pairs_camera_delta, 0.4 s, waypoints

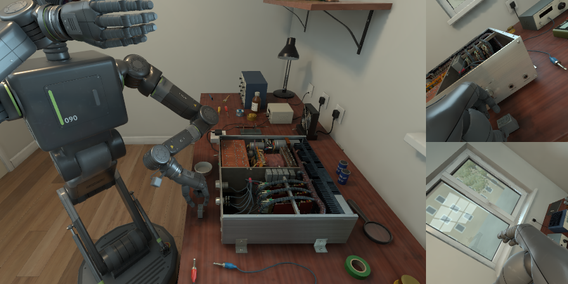R -139 -253 436, 88 -33 34, 47 49 -74, 96, tips 15 -12 123, 21 106 124, 4 106 125, -13 107 122, -28 104 102. L -50 216 820, 16 88 45, -99 13 12, 15, tips 15 -26 124, 15 -69 125, 7 -43 74, -10 -40 66, -21 -39 59. Camera 684, -1 -84 -54

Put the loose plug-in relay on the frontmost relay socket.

R: position x=+0 y=+0 z=+0 | L: position x=+3 y=+16 z=+8 rotation rx=-0.5 ry=-0.3 rz=-0.2 grip=-3 thumb thumb_x=+0 thumb_y=-3 thumb_z=+0 index index_x=+0 index_y=+3 index_z=+0 middle middle_x=-1 middle_y=+0 middle_z=-1 ring ring_x=+0 ring_y=+0 ring_z=-1 little little_x=+0 little_y=+0 little_z=-1
